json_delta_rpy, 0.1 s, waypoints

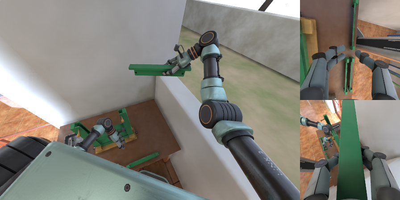R 620 87 649, -15 73 -66, 98 21 1, 14, tips 0 -15 145, 12 16 146, -12 16 146. L 281 282 190, -19 -46 -86, -70 -55 45, 24, tips 0 21 145, 12 -20 147, -12 -20 146. Base. Head 17 50. Camera 128 25 980, 61 19 -77, 29 -96 0

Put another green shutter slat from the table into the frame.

{"right": {"position": {"x": -0.8, "y": 0.1, "z": 0.8}, "rotation": {"roll": 0.1, "pitch": 0.0, "yaw": 0.0}, "grip": 0.00, "thumb": {"thumb_x": 0.0, "thumb_y": 19.8, "thumb_z": -9.8}, "index": {"index_x": 0.0, "index_y": -17.3, "index_z": -7.4}, "middle": {"middle_x": 0.0, "middle_y": -15.1, "middle_z": -5.8}}, "left": {"position": {"x": -0.2, "y": -52.8, "z": -56.1}, "rotation": {"roll": -0.2, "pitch": -0.1, "yaw": 0.6}, "grip": 0.20, "thumb": {"thumb_x": 0.0, "thumb_y": 0.4, "thumb_z": -0.2}, "index": {"index_x": 0.0, "index_y": 0.2, "index_z": -0.8}, "middle": {"middle_x": 0.0, "middle_y": -0.3, "middle_z": -0.1}}, "base": {"forward": -0.3, "left": -0.9, "turn_left": 0.0}, "head": {"pan": -0.9, "tilt": 0.1}}
